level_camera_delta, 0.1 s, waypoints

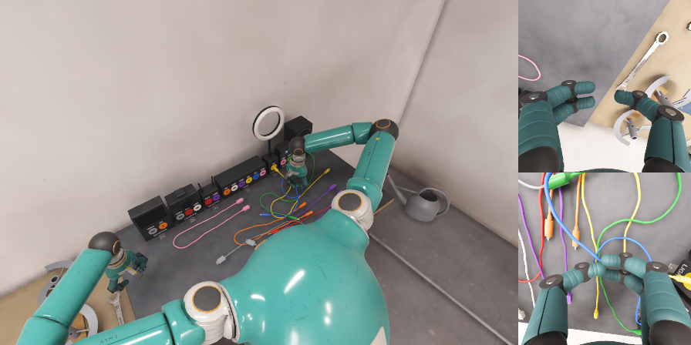R 110 920 793, 0 100 0, -78 0 62, 0, tips 0 -7 130, 12 4 131, -12 4 132. L -463 848 366, -11 99 6, -52 -1 -85, 24, tips 0 21 130, 12 -20 131, -12 -20 131. Base. Camera 994, -4 72 69, 100 6 0

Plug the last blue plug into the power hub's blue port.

R536528516500500499500t500510493i500492495m500491494 L500500500500500500501t500500500i500500500m500500500 B501500500
